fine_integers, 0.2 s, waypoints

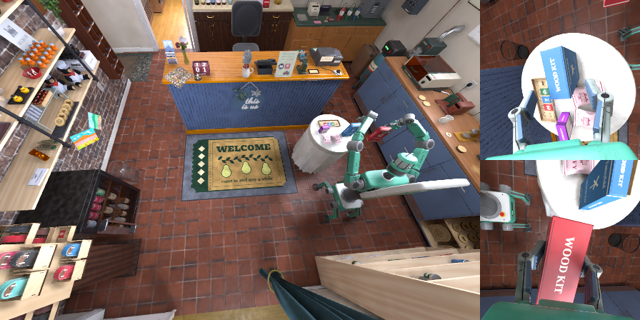R 509 -159 586, 12 24 -96, 99 -15 8, 49. L 632 40 560, 28 -22 -93, -96 -3 -28, 80. Base. Camera -334 1458 1932, 42 -7 -90, -10 -99 3
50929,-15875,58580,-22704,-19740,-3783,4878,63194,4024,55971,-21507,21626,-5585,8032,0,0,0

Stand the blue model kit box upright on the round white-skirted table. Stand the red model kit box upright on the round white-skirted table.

52382,-10786,56920,-22397,-20149,-3766,4085,60775,8474,57712,-21537,21642,-5549,8031,-12,-3,-7
